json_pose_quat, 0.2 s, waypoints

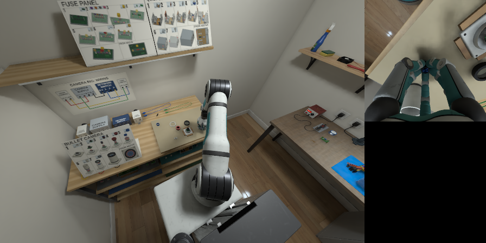R 524 -312 43, 0 0 -100, 98 -18 0, 14, tips 0 -14 147, 14 -4 147, 9 13 147, -9 13 147, -15 -4 147. Base. Camera 11 150 952, 56 -28 -78, -45 -89 0
{"arm": {"position": [0.524, -0.312, 0.043], "rotation": [0.000, 0.767, 0.642, 0.000], "gripper": 0.014, "thumb": [0.000, -0.014, 0.147], "index": [0.014, -0.004, 0.147], "middle": [0.009, 0.013, 0.147], "ring": [-0.009, 0.013, 0.147], "little": [-0.015, -0.004, 0.147]}, "base": [0.000, 0.000, 0.000]}

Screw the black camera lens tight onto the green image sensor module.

{"arm": {"position": [0.526, -0.306, 0.066], "rotation": [-0.001, 0.761, 0.649, 0.000], "gripper": 0.000, "thumb": [0.000, -0.004, 0.142], "index": [0.000, 0.000, 0.139], "middle": [0.000, 0.001, 0.140], "ring": [-0.002, 0.003, 0.140], "little": [0.000, 0.000, 0.139]}}
